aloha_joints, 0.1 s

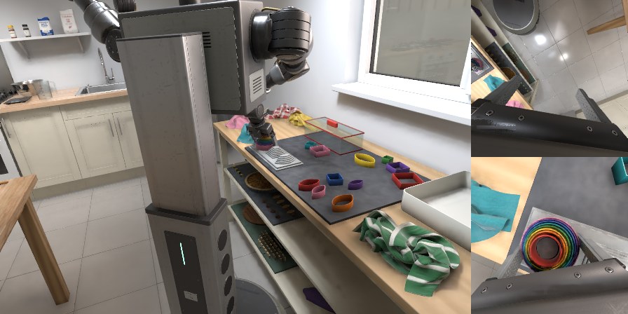R joints 73 -6 -118 67 -60 -31 2, 568 -23 49, 41 -11 -91, -26 -97 0, 102. L joints -7 132 11 112 -73 38 125, 380 507 499, 0 0 -100, 0 100 0, 110. Torso joints 850. Base. Camera -730 -452 589, 83 38 -40, 39 -92 -8
[-0.125, 2.296, 0.184, 1.958, -1.266, 0.661, 2.181, 1.00, 1.280, -0.113, -2.064, 1.171, -1.053, -0.536, 0.027, 0.93, 0.850, 0.000, 0.000, 0.000]

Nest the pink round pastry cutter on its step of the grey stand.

[-0.126, 2.297, 0.184, 1.958, -1.266, 0.662, 2.180, 1.00, 1.279, -0.113, -2.064, 1.170, -1.053, -0.537, 0.027, 1.00, 0.850, 0.000, 0.000, 0.000]
